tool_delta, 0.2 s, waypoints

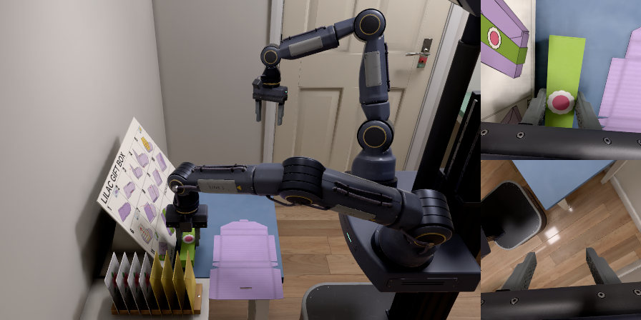R 111 676 1260, 1 98 -17, -88 9 47, 70. L -136 844 834, -1 100 0, 100 1 2, 38. Base. Camera 880, 1 56 83, 100 -1 0

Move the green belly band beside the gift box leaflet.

R500500500 L499500512500500500510 B500500500
